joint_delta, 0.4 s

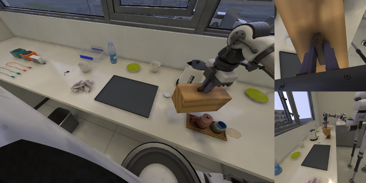R joints 74 107 -70 111 -67 101 -78, 651 -104 268, 1 1 -100, -86 -51 -1, 16. Torso joints 561. Base. Camera 240 35 600, 59 30 -75, 45 -89 0

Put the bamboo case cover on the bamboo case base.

R580500491452483515537485
